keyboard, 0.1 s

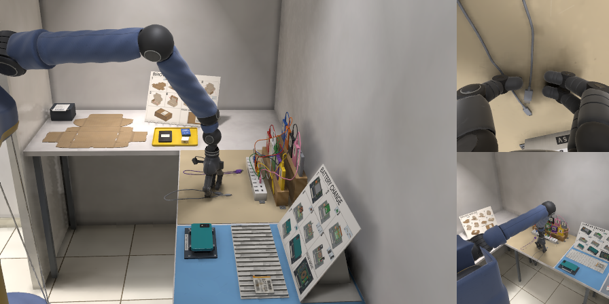R -44 1010 1792, 1 100 3, 27 -3 96, 35, tips 0 -29 158, 15 28 160, -15 28 160. Base. Camera 1012, 1 42 91, 100 -3 0

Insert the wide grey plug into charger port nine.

> d4 s5
